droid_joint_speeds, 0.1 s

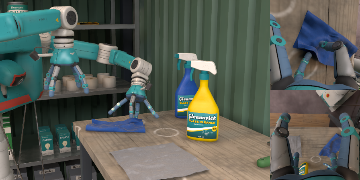R joints 94 38 -67 100 100 -97 -8, 413 -69 1075, 0 0 -100, 0 100 0, 126, tips 0 -73 123, 72 0 123, 0 72 123, -72 0 123. L joints 58 59 -60 88 -74 61 -53, 515 216 914, 6 -56 -82, 8 -82 57, 28, tips 0 21 123, 94 0 111, 0 -21 123, -96 0 108. Torso joints 461. Camera 996 -903 1278, -38 90 -21, 92 39 -1

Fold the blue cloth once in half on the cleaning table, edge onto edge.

[0.00, 0.00, 0.00, 0.00, 0.00, 0.00, 0.00, 0.00, 0.000, 0.000, 0.000, 0.000, 0.000, 0.000, 0.000, 0.000, 0.000, 0.000, 0.000, 0.000, 0.45, 0.05, -0.22, 0.16, -0.32, 0.43, 0.51, 0.78, 0.000, 0.000, 0.000, 0.000, 0.000, 0.000, 0.000, 0.000, 0.000, 0.000, 0.000, 0.000, 0.000]
